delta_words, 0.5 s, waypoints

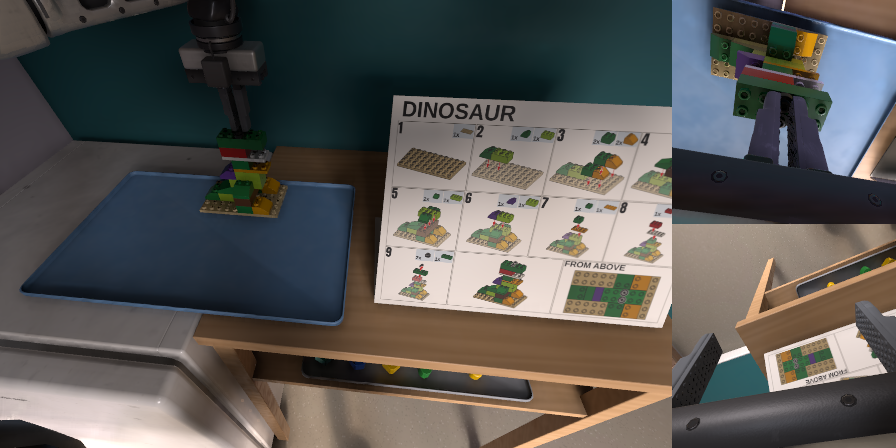R 351 201 61, 0 100 0, -97 0 26, 110. L -165 257 493, 0 100 1, 99 0 -11, 8. Base. Head 15 46. Camera 433, 0 72 70, 100 0 0

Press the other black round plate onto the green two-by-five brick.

R right 0 L up 7 tipaway 0 open 11 B500500500
